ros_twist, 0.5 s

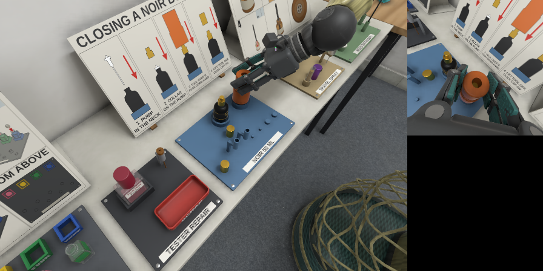R 692 130 94, 63 37 -68, 49 -87 -2, 43. Base. Camera 478 563 524, 35 -43 -83, -79 -62 -2

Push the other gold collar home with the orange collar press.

twist: {linear: {x: -0.001, y: 0.001, z: 0.058}, angular: {x: 0.02, y: -0.07, z: 0.00}}
gripper: {position: 0.033}
cmd_vel: {linear: {x: 0.000, y: 0.000}, angular: {z: 0.000}}
